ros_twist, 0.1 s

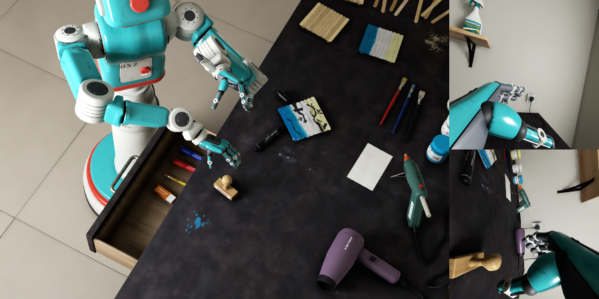R 447 136 220, 55 10 -83, 30 90 31, 57, tips 10 -3 82, 14 64 82, 3 64 83, -8 64 80, -18 63 71. L 428 141 444, 87 -44 -23, -49 -78 -39, 63, tips 10 8 81, 14 -69 82, 3 -70 83, -8 -70 80, -19 -69 68. Camera 1265 -223 1768, -47 21 -86, 30 95 6

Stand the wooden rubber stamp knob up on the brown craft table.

right_twist: {linear: {x: -0.048, y: -0.006, z: 0.137}, angular: {x: 0.00, y: 0.00, z: 0.00}}
right_gripper: {position: 0.057}
right_thumb: {thumb_x: 0.000, thumb_y: 0.000, thumb_z: 0.000}
right_index: {index_x: 0.000, index_y: 0.000, index_z: 0.000}
right_middle: {middle_x: 0.000, middle_y: 0.000, middle_z: 0.000}
right_ring: {ring_x: 0.000, ring_y: 0.000, ring_z: 0.000}
right_little: {little_x: 0.000, little_y: 0.000, little_z: 0.000}
left_twist: {linear: {x: 0.000, y: 0.000, z: 0.000}, angular: {x: 0.00, y: 0.00, z: 0.00}}
left_gripper: {position: 0.063}
left_thumb: {thumb_x: 0.000, thumb_y: 0.000, thumb_z: 0.000}
left_index: {index_x: 0.000, index_y: 0.000, index_z: 0.000}
left_middle: {middle_x: 0.000, middle_y: 0.000, middle_z: 0.000}
left_ring: {ring_x: 0.000, ring_y: 0.000, ring_z: 0.000}
left_little: {little_x: 0.000, little_y: 0.000, little_z: 0.000}
